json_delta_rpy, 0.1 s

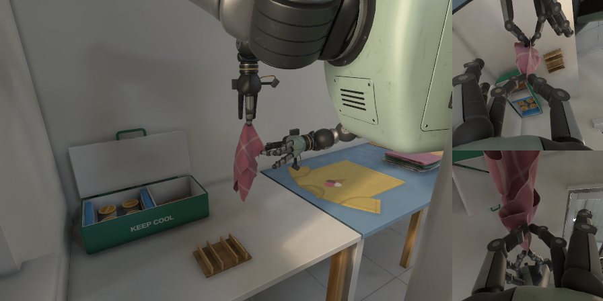R 474 139 272, -9 99 -7, -100 -9 1, 0, tips 0 -6 146, 23 86 142, 0 8 148, -23 90 139. L 481 191 383, 0 1 -100, -98 18 0, 0, tips 0 8 146, 23 -78 145, 0 -6 148, -23 -77 145. Base. Camera -312 401 573, 93 -15 -34, -17 -98 -3

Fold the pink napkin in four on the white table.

{}
